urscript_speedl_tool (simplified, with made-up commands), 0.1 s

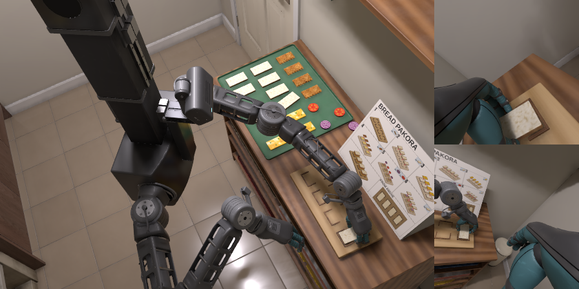R 4 1269 449, 0 100 0, 98 0 -21, 96, tips 15 -12 123, 21 106 124, 4 106 125, -13 107 122. L 273 1567 560, 0 100 0, -40 1 92, 44, tips 15 -16 124, 24 -75 125, 6 -76 125, -10 -40 63. Base. Camera 2404, -12 84 53, 99 14 0

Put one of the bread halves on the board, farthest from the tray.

right: speedl(in_tool([0.000, 0.000, 0.000, 0.00, 0.00, 0.00]), a=5)
right: rq_move(0)
right: set_thumb([0.000, 0.000, 0.000])
right: set_index([0.000, 0.000, 0.000])
right: set_middle([0.000, 0.000, 0.000])
right: set_ring([0.000, 0.000, 0.000])
left: speedl(in_tool([0.000, 0.000, 0.000, 0.00, 0.00, 0.00]), a=5)
left: rq_move(140)
left: set_thumb([0.008, -0.006, -0.010])
left: set_index([0.000, 0.000, 0.000])
left: set_middle([0.000, 0.000, 0.000])
left: set_ring([0.000, 0.000, 0.000])
set_base([0.000, 0.000, 0.00])
